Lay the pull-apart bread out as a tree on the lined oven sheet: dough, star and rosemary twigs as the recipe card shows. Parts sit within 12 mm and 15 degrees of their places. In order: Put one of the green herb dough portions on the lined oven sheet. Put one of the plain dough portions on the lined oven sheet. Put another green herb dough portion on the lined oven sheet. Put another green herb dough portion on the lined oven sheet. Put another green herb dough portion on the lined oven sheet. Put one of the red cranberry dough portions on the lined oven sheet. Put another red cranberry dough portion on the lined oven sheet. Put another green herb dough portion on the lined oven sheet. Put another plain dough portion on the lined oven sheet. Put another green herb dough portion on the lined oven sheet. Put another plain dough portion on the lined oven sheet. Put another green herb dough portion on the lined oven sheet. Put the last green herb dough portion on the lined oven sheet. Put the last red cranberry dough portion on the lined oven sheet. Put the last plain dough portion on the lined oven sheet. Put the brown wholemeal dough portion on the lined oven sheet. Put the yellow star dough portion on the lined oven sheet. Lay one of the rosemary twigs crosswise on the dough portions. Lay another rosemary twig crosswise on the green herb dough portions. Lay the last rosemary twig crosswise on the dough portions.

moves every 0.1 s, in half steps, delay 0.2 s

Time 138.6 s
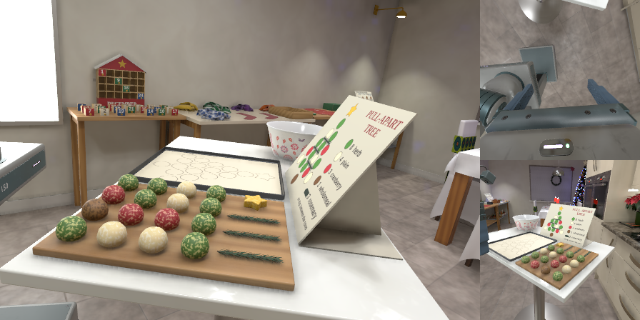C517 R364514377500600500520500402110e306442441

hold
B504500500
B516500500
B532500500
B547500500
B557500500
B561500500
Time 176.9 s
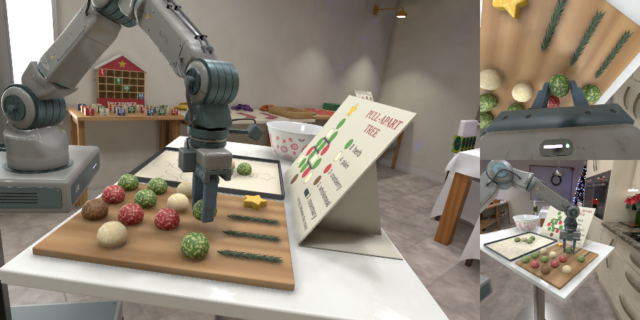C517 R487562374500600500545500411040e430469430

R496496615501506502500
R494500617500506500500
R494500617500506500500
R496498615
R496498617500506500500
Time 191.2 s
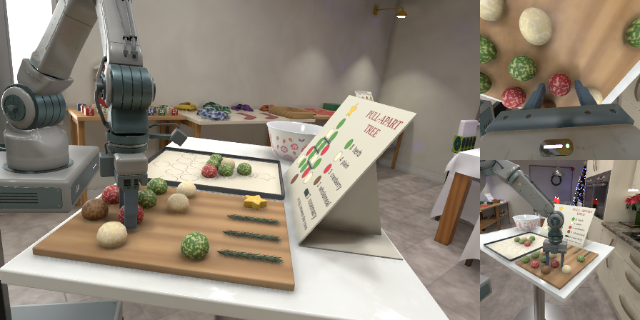C517 R453569373500600500545500411060e416457432

R500500500
hold
hold
hold
hold
R500484500
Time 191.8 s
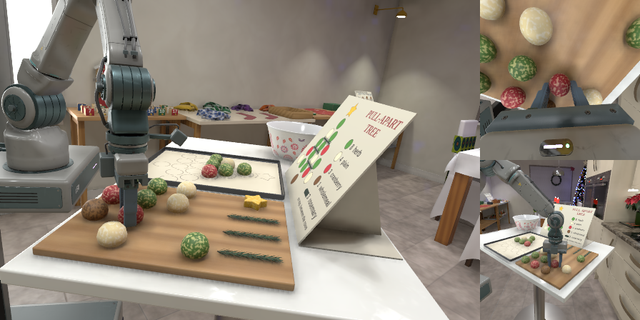C517 R453569373500600500546500411041e416457432

R501464504
R506444528500502500500
R510440556
R515456586
R519480604500502500500
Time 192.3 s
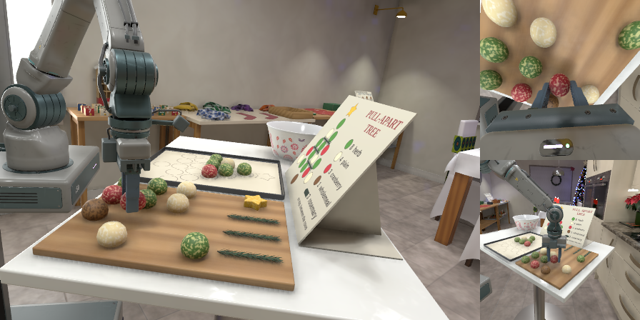C517 R454562377500600500545500411040e413454435

R520496612
R521500614500504500500
R519500615500504500500
R519500615500504500500
R520498612502504499500
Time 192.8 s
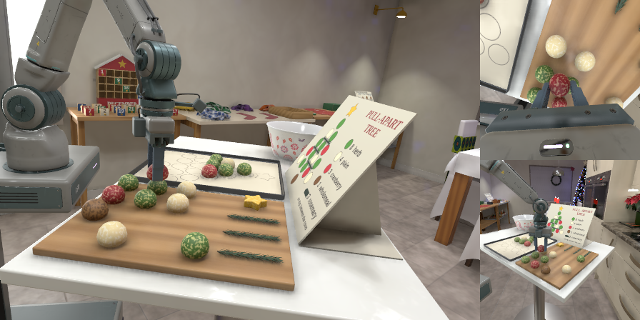C517 R458558403500600500543500410040e403448447

R520498612502504499500
R520500612501504502500
R519500615501504502500
R521500614500504500500e497500537
R520500612502504499500e499502539
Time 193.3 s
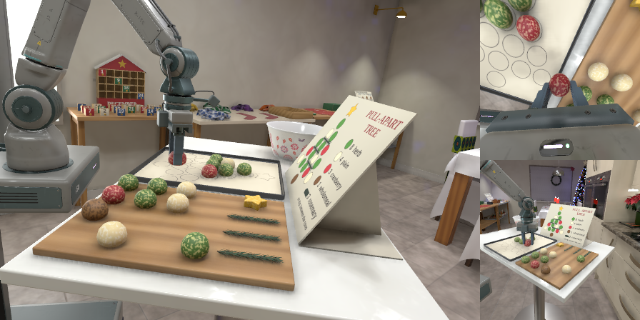C517 R464558432500600500540500408040e398446455

R520500612502504499500
R521500614502504499500
R521500614
R518500613500502500500
R519502608500504500500
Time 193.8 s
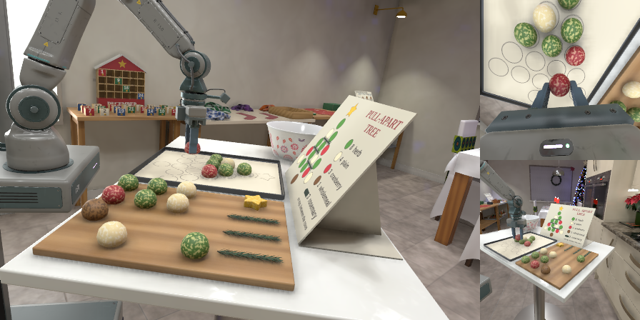C517 R469558460500600500536500407040e398447464

R519504602
R515512586
R512520566
R506526538
R504524516
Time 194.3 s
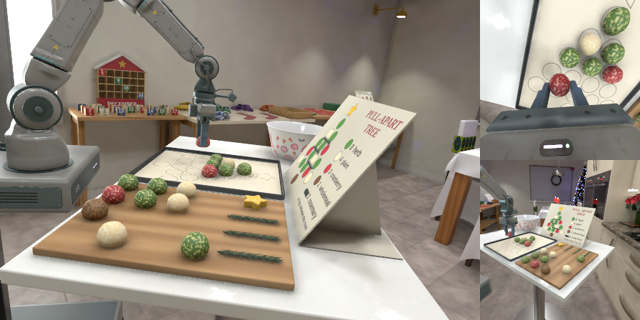C517 R473559486500600500535500406040e402450474

R501516504
hold
hold
hold
R500512500500502500500
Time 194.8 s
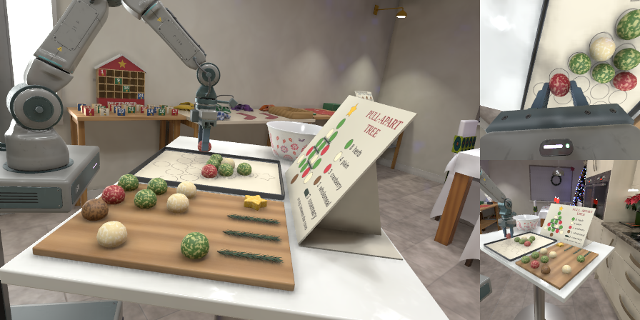C517 R474564489500600500535500406040e405453478

R500526500
R498534501
R500532500
R499526498
R500520500500500500508
R500510500
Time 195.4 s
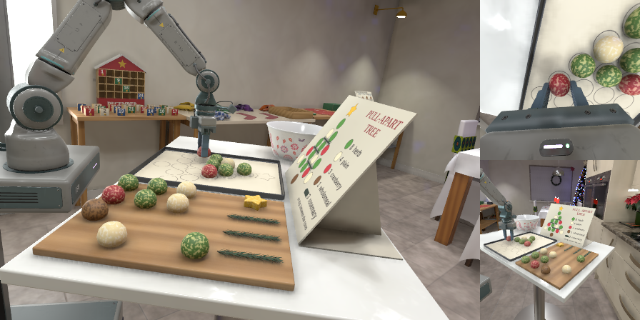C517 R474569489500600500534500406040e407455479

hold
hold
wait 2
R500482500
R499462498
R501436487e468478482
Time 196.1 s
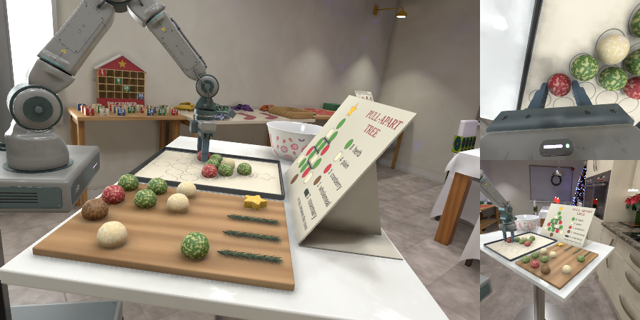C517 R474572489500600500534500406048e409456480

R503424467500500500512e464474473
R507440433e476478464
R509470403e492486460
R510492388
R509498386500498500500
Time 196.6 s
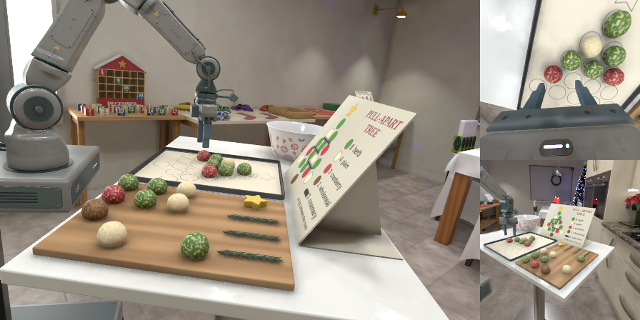C517 R475558483500600500534500406060e402451475

R509500386
R511502385
R511500385
R510500388
R509500386
